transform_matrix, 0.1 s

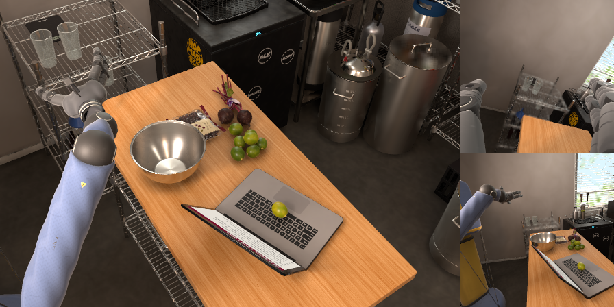R 461 363 507, -63 77 -9, 72 62 31, 152, tips 0 -92 177, 15 90 178, -15 90 178. Camera 1042 -564 1289, -11 68 -73, 98 18 3
matrix: -0.294 0.722 -0.627 0.461 -0.129 0.620 0.774 0.363 0.947 0.308 -0.090 0.507; gripper: 0.152; thumb: 0.000 -0.092 0.177; index: 0.015 0.090 0.178; middle: -0.015 0.090 0.178

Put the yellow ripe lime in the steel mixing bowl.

matrix: -0.295 0.722 -0.626 0.462 -0.129 0.620 0.774 0.363 0.947 0.309 -0.090 0.481
